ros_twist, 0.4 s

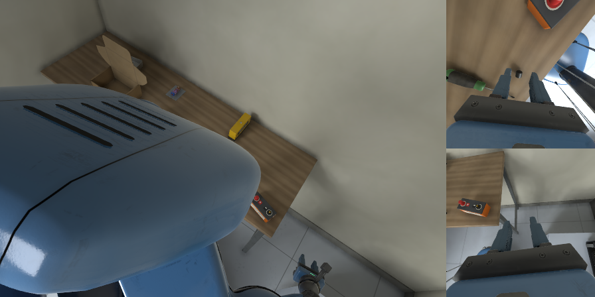R 461 -234 187, 62 36 -70, 50 -87 0, 39. L 430 215 69, 1 -1 -100, -77 -64 0, 39. Base. Camera 16 -130 1251, 35 39 -86, 84 -53 10

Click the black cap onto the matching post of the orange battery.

right_twist: {linear: {x: 0.000, y: 0.000, z: 0.000}, angular: {x: 0.00, y: 0.00, z: 0.00}}
right_gripper: {position: 0.039}
left_twist: {linear: {x: -0.009, y: 0.015, z: -0.033}, angular: {x: 0.01, y: 0.01, z: 0.00}}
left_gripper: {position: 0.039}
cmd_vel: {linear: {x: 0.000, y: 0.000}, angular: {z: 0.000}}
